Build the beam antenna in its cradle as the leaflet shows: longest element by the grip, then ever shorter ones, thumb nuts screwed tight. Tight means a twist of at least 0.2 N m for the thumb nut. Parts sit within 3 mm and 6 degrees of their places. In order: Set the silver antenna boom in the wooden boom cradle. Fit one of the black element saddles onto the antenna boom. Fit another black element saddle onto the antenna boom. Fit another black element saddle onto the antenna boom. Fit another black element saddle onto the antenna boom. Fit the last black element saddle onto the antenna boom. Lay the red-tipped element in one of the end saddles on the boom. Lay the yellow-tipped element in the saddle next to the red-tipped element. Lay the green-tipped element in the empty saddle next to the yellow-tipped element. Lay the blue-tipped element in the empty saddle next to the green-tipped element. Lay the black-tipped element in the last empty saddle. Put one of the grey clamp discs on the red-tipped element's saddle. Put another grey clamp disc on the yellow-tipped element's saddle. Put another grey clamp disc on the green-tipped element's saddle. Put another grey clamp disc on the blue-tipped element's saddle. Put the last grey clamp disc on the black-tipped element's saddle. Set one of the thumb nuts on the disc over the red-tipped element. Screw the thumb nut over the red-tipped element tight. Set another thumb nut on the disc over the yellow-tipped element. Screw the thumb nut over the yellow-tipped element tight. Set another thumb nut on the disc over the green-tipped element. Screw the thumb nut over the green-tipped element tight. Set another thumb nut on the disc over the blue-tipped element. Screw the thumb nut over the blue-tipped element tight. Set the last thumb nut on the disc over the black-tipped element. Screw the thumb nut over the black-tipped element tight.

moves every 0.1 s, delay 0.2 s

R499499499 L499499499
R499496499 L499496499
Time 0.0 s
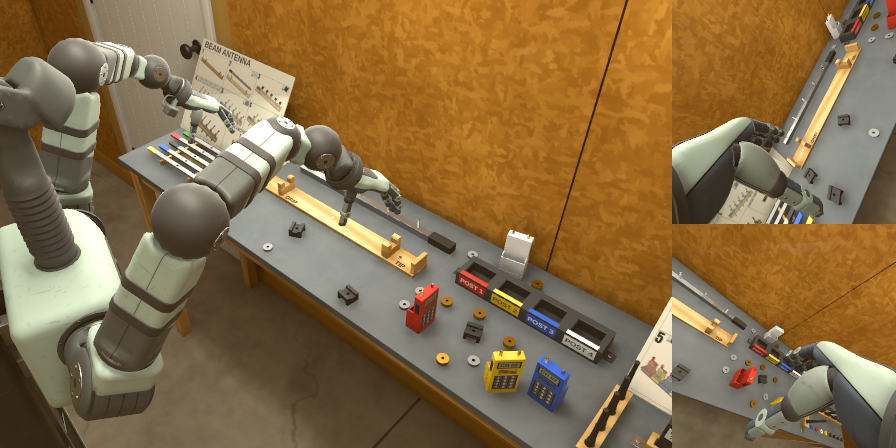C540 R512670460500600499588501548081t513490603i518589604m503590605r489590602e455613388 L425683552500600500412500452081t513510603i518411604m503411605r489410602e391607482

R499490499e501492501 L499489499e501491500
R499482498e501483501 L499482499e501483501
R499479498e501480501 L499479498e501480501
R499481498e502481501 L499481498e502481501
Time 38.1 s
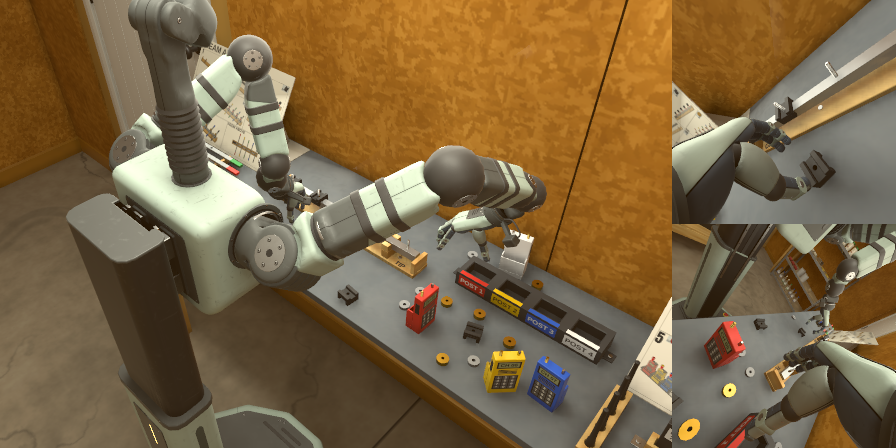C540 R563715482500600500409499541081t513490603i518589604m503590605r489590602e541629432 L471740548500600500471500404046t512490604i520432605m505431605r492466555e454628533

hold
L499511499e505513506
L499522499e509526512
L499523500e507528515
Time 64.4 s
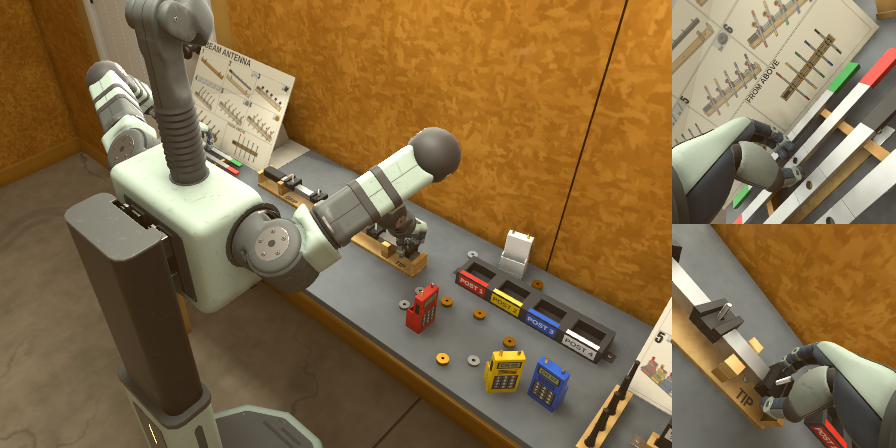C540 R540742514500600500567500574036t512515604i520564605m505563605r492536547e538638458 L394749637500600500432500427019t513477605i520444605m505446604r492467556e366656566

R502474497 L500501498t500495500i500505500m500503501
R507474492m500502500r500499504e501486478 L500502498
R519482481r500499505e508493466 L500501498t500498500i500503500m500500501
R531490470 Lt501490497i499502499m500501499r500499499
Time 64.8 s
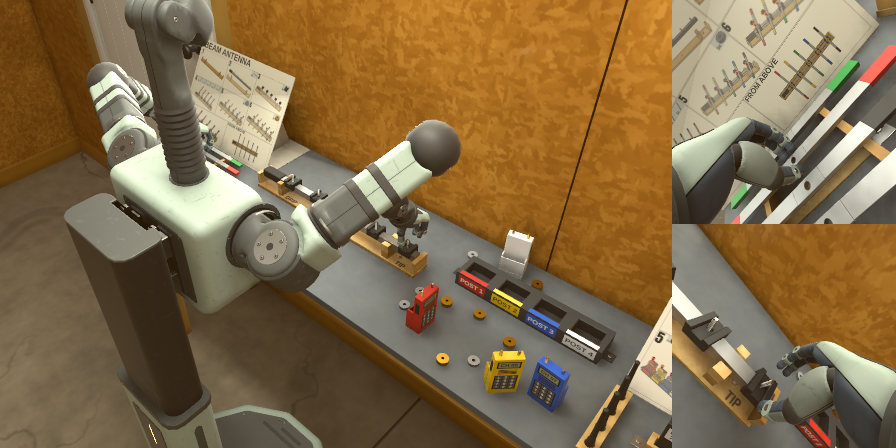C540 R541732513500600500567500574045t512510604i520568605m506568605r492535551e537631451 L394750638500600501432501427013t513474605i520448605m505450604r492467556e366657566

R535494464r500499503 Lt501483494i499505498m500504498r500500497
R536494462t500502500i500498500m500498500r500500502 Lm500505498
R534493460t500505500i500495500m500495500r500500501 Li499507498m500506498r500500497
R531493458t500505500
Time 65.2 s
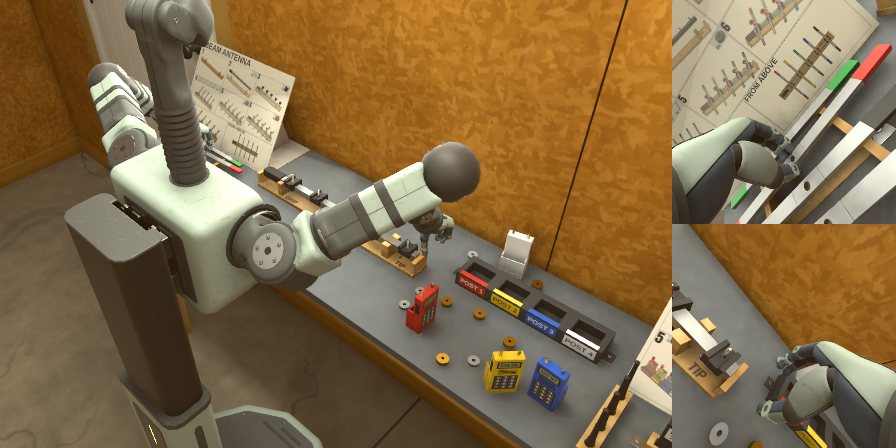C540 R557728496500600500567500574044t512511604i520567605m506567605r492534555e542631430 L394750637500600501432500427010t513471604i520448605m505449604r492466553e366657566

R526494455t500505500i500496500m500496500 Lr500500498
R521494452t501507499i500497500m500497499e492516443 Lt500487496i499506498r500500498
R517494451t500501500i500499500m500499500e488520443
R513496453t500502500i500499500m500499500e483510455 Lt500488496i499505498m499505498r500500498
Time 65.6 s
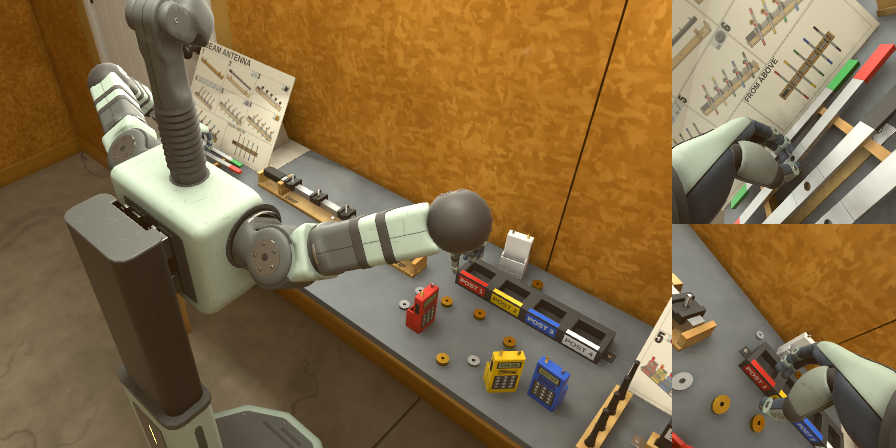C540 R568726476500600501567500574032t513518604i520562605m505562605r492534555e540636404 L394750637500600501432501427010t513471604i519449605m506449604r492466551e366657566

R509497462t500499500e481475489 Lt500489496m499504498r500500498
R508496468t500499500e482455514 Lt501490497i500504499r500499498
R508496470e485460519
R507496472i500501500e488473515 Lm500505498r500499499
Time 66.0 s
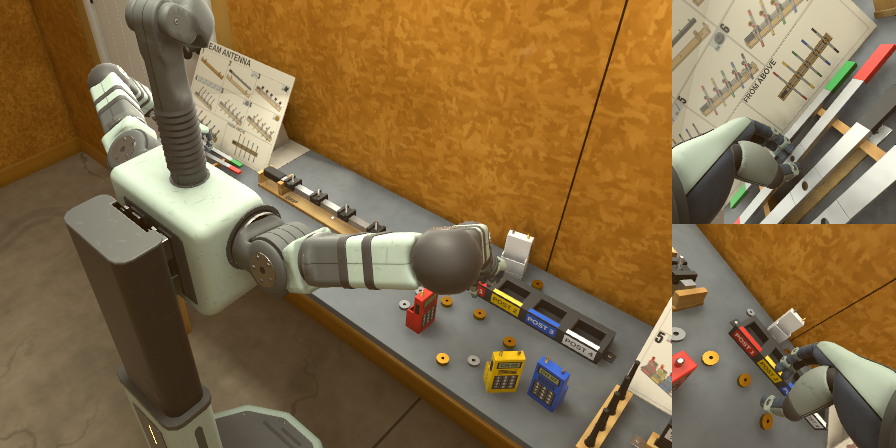C540 R572724462500600501567500574032t513517604i520562605m505562605r492534555e532629396 L394750637500600500432500427010t513471604i519448605m505449604r492466549e366657566

R507497472e491482511
R506498479500499500500e495490507
R503499490 Lt500489497m500504499r500499499
hold
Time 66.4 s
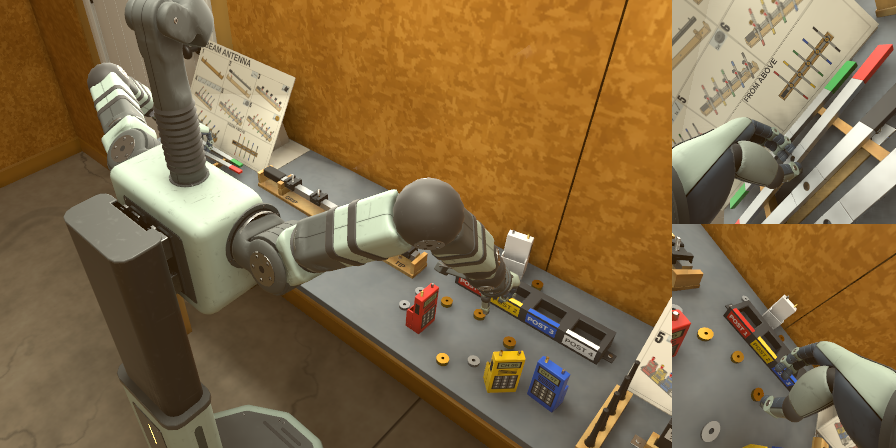C540 R575723451500600500567500574033t513517604i520562605m505562605r492534555e528620400 L394750637500600500432500427010t513471604i520448605m505449604r492465548e366657566

Lt500490497
Lt500491497m500503499
Lt499492497i499504499
Lt499493498i499503499
R498499500 Lm500502499
Lm500503499
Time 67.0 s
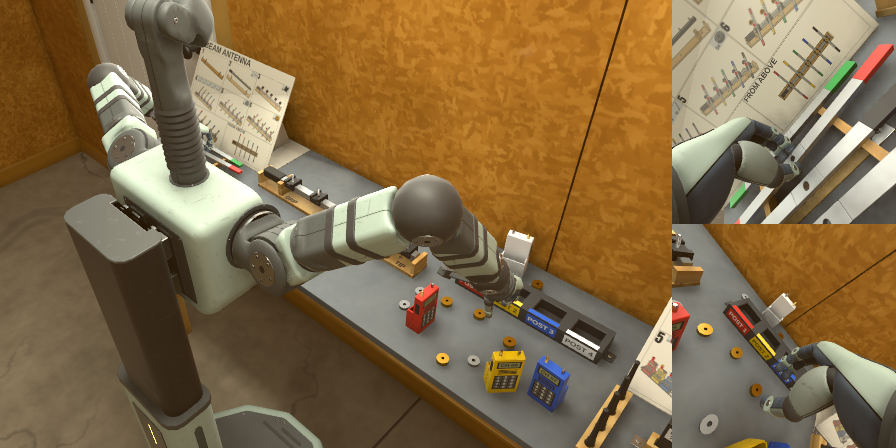C540 R575723450500600500567500574033t513517604i520562605m505562605r492534555e528620400 L394750637500600500432500427010t513471604i520448605m505449604r492464547e366657566

Lt500492497
hold
R500500499
L500498499t500489496i500505498m500505498
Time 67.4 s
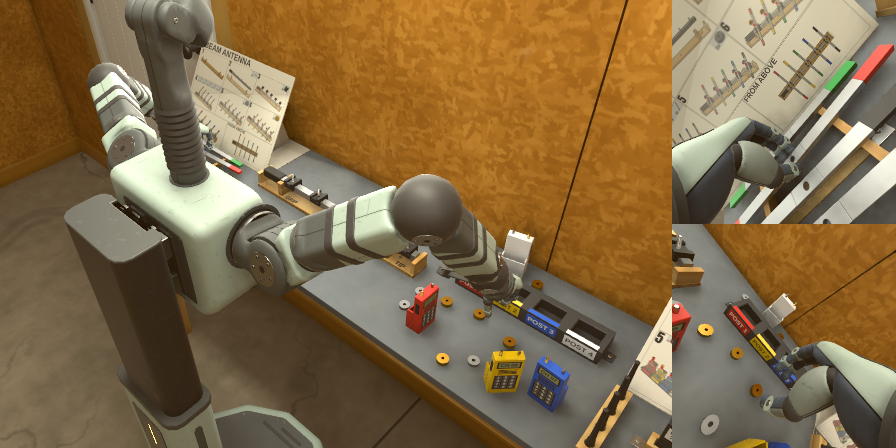C540 R575723451500600500567500574033t513517604i520562605m505562605r492534555e527620400 L394750637500600500432500427010t513472604i519448605m505449604r492464547e366657566

L500489499t500487496i500506498m500506498
L500478498500501500500
L501473493500506500500t501486495i499506498m499507497
L502473486500512500500
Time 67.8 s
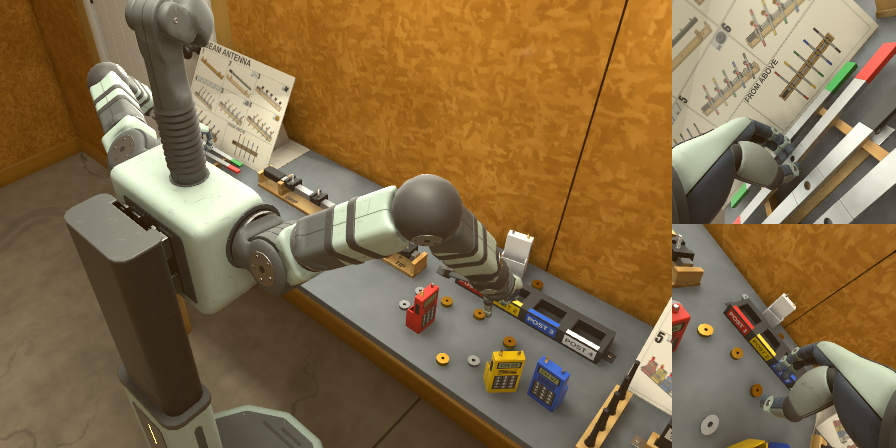C540 R575723451499600500567500574033t513517604i520562605m505562605r492534555e528620400 L394747637500600500432500427010t512471604i520449605m506449605r492464547e365654565

L503475475500523500500t501488496i499505498
L503477465500533500500
L503478461500538500500e498481492
L504478459500539500500e502481494
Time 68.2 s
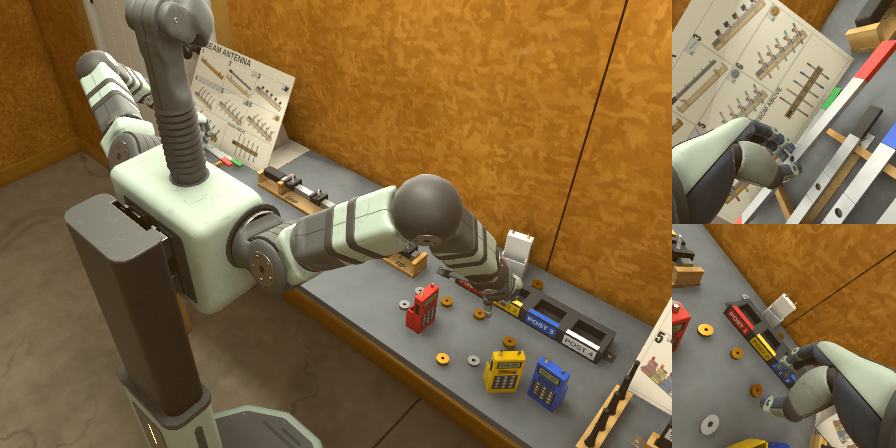C540 R575723451500600500567500574033t513517604i520562605m505562605r492534555e527620400 L395736629500600500415500448010t512471604i520449605m505449605r492464547e362645561

L508480459499539500500e509480496
L513482459499538500500
L524487460499534500500
L534492462499529500500
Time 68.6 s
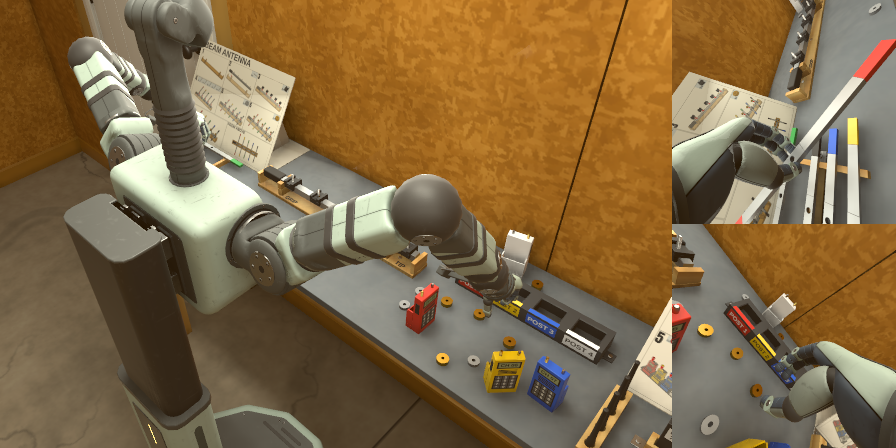C540 R575723451500600500567500574033t513517604i520562605m505562605r492534555e528620400 L398727612499600501400499504010t512471604i520449604m505449605r492464547e365635559

L540497465499525500500
L543499467500522500500
L543499467500521500500
L543499469499520500500
